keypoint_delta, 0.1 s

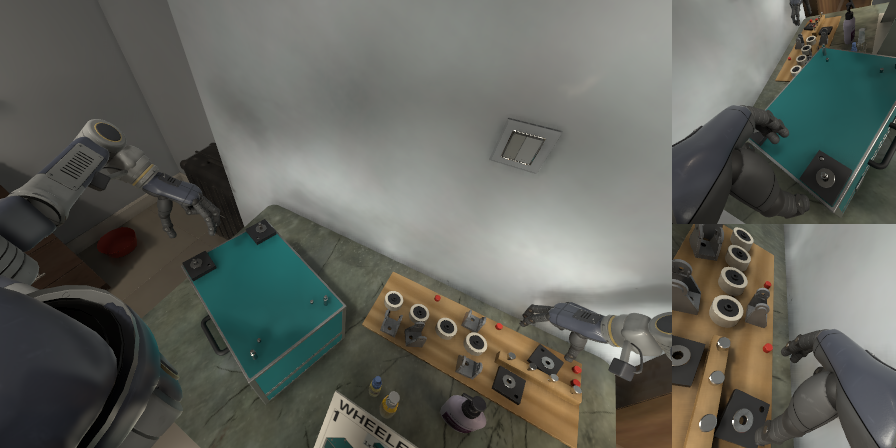R 498 696 274, 0 100 0, -58 0 82, 90, tips 15 -6 125, 24 99 125, 6 99 126, -10 40 66, -21 39 59. L -328 507 446, 4 97 -26, -99 0 -17, 72, tips 15 -3 125, 24 -90 125, 7 -90 125, -10 -40 66, -22 -39 59. Base. Camera 781, 0 74 68, 100 0 0

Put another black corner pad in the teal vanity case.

R509500486503499498493499502t500499500i500500500m500500500r500500500l500501499 L500500500496500499504500501t500500500i500500500m500500500r500500500l500500500 B500500500
